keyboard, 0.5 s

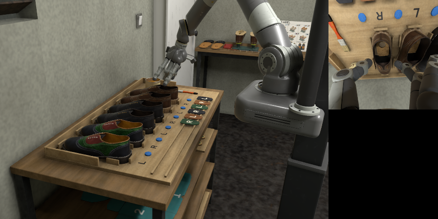R 36 487 1604, -28 95 9, -43 -4 -90, 61, tips 0 -42 176, 30 122 159, 0 42 178, -30 125 157. Base. Camera 641, 1 39 92, 100 -2 0

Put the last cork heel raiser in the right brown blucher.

> a35 r19 w13 k10 e37 l1 z92 thumb 0 -37 0 middle 0 37 0
